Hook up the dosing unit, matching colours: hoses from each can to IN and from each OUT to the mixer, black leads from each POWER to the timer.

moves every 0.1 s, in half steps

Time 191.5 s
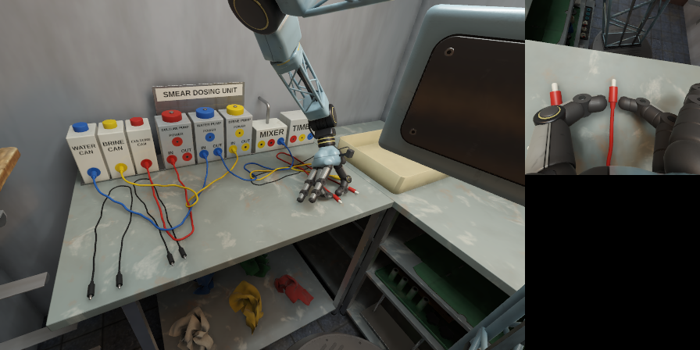C535 R577635413520580443412489453017t500479657i530624657m500519660r470625657e506497395

Rt500504501m500495500
Rm500495500
Rt500503501m500495500
Rt500498501m500499499
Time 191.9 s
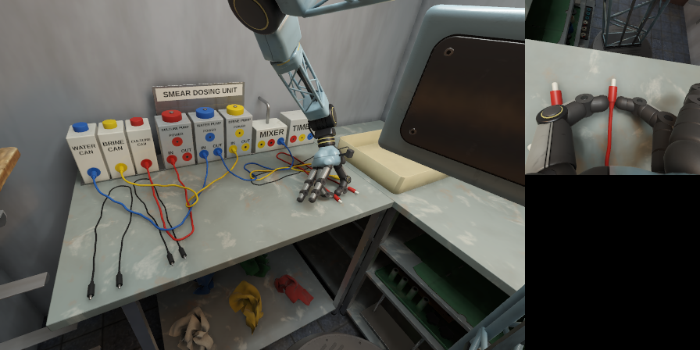C535 R577635413520580443412489453009t500482657i530624657m500515661r470625657e506497395

Rt500499500i500498502m500497498r500498502
Rt500500499i500495505m500497497r500494505
Rt500501500i500493506m500496498r500492506
Ri500493506r500493506
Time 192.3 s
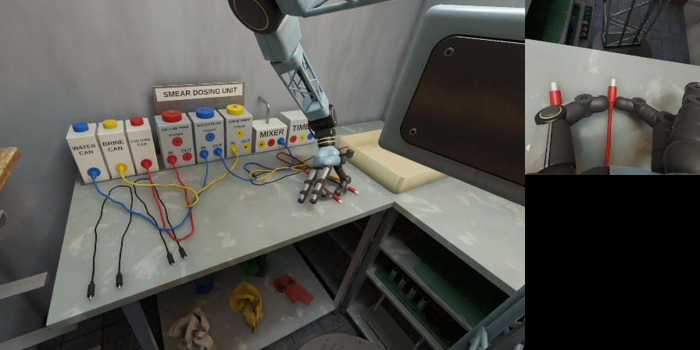C535 R577635413520580443412489453008t500482656i530619662m500513659r470621660e506497395

Ri500494505r500492506
hold
hold
R501486498t500503500i500501499m500497499r500493505
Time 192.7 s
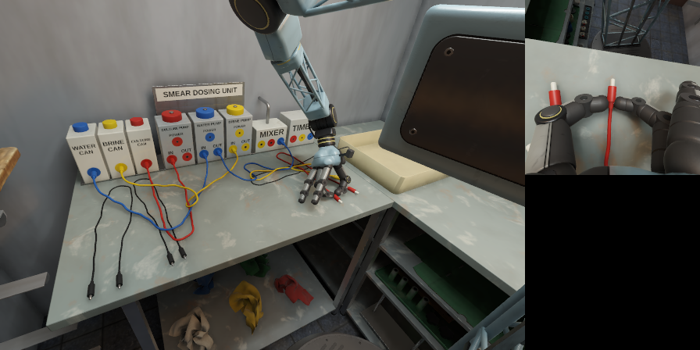C535 R577635413519580443413488453008t500481657i530614666m500513659r470618663e506497395

R501466498i500503498
R498450499m500496499
R497444497501502498500t500504498m500495498r500497502
R488452490500510500500t500505498i500499501m500493497r500494504
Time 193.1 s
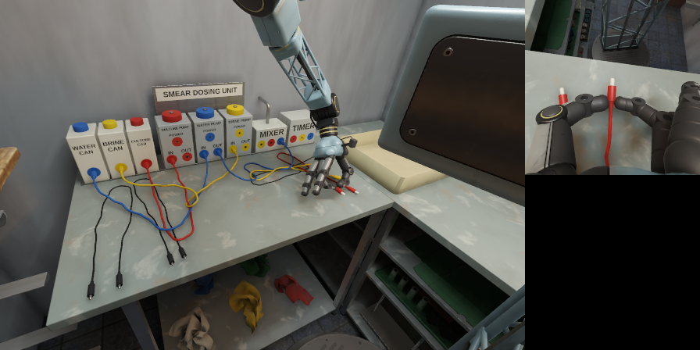C535 R576625412519580443412489454007t500482658i530617664m500513660r470612667e503490394

R478468481498522499500i500496503r500493505
R465488469498538499500t500506497i500495504m500492496r500492505
R452502463498548499500i500495504m500491496r500493504
R445508461500556500500t500507496i500496503m500490495
